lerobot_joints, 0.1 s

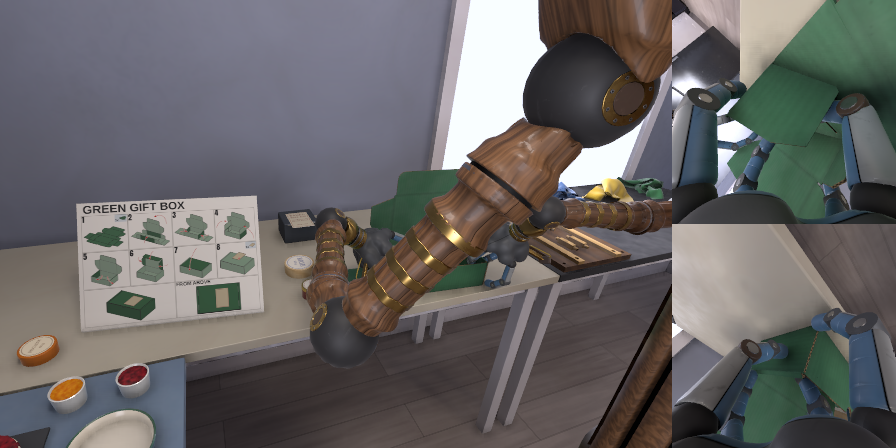R joints 62 49 -127 132 3 -89 -12, 509 -95 57, 57 2 -82, -3 100 0, 6, tips 0 -5 175, 64 0 179, -2 21 178, -75 -4 181. L joints 77 35 -94 97 88 -79 -78, 562 131 51, -5 -82 -58, 3 57 -82, 54, tips 0 44 178, 81 -1 183, 0 -30 179, -100 -3 181. Torso joints 397. Base. Camera -239 662 632, 84 -32 -44, -34 -94 4
{"right_j1.pos": 61.5, "right_j2.pos": 48.6, "right_j3.pos": -126.7, "right_j4.pos": 131.7, "right_j5.pos": 3.2, "right_j6.pos": -89.3, "right_j7.pos": -11.7, "right_grip.pos": 3, "right_thumb_x.pos": 0.0, "right_thumb_y.pos": -4.8, "right_thumb_z.pos": 174.6, "right_index_x.pos": 64.5, "right_index_y.pos": 0.0, "right_index_z.pos": 178.9, "right_middle_x.pos": -1.9, "right_middle_y.pos": 21.0, "right_middle_z.pos": 177.6, "right_ring_x.pos": -74.6, "right_ring_y.pos": -3.6, "right_ring_z.pos": 181.2, "left_j1.pos": 77.0, "left_j2.pos": 34.9, "left_j3.pos": -93.7, "left_j4.pos": 96.6, "left_j5.pos": 88.0, "left_j6.pos": -78.7, "left_j7.pos": -77.9, "left_grip.pos": 28, "left_thumb_x.pos": 0.0, "left_thumb_y.pos": 44.0, "left_thumb_z.pos": 177.5, "left_index_x.pos": 81.4, "left_index_y.pos": -1.2, "left_index_z.pos": 182.7, "left_middle_x.pos": -0.2, "left_middle_y.pos": -29.8, "left_middle_z.pos": 179.0, "left_ring_x.pos": -100.4, "left_ring_y.pos": -2.8, "left_ring_z.pos": 180.6, "t1.pos": 396.7, "forward.pos": 0.0, "left.pos": 0.0, "turn_left.pos": 0.0}

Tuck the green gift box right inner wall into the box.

{"right_j1.pos": 61.4, "right_j2.pos": 48.6, "right_j3.pos": -126.3, "right_j4.pos": 131.6, "right_j5.pos": 4.1, "right_j6.pos": -89.3, "right_j7.pos": -12.0, "right_grip.pos": 0, "right_thumb_x.pos": 0.0, "right_thumb_y.pos": 12.2, "right_thumb_z.pos": 162.6, "right_index_x.pos": 64.4, "right_index_y.pos": 0.2, "right_index_z.pos": 178.8, "right_middle_x.pos": -0.2, "right_middle_y.pos": 6.4, "right_middle_z.pos": 170.6, "right_ring_x.pos": -71.1, "right_ring_y.pos": -1.8, "right_ring_z.pos": 181.7, "left_j1.pos": 76.9, "left_j2.pos": 34.6, "left_j3.pos": -93.8, "left_j4.pos": 95.8, "left_j5.pos": 88.2, "left_j6.pos": -78.7, "left_j7.pos": -78.8, "left_grip.pos": 38, "left_thumb_x.pos": 0.0, "left_thumb_y.pos": 64.1, "left_thumb_z.pos": 182.2, "left_index_x.pos": 73.4, "left_index_y.pos": -3.3, "left_index_z.pos": 182.9, "left_middle_x.pos": -0.2, "left_middle_y.pos": -29.7, "left_middle_z.pos": 179.0, "left_ring_x.pos": -93.5, "left_ring_y.pos": -4.2, "left_ring_z.pos": 182.4, "t1.pos": 396.1, "forward.pos": 0.0, "left.pos": 0.0, "turn_left.pos": 0.0}
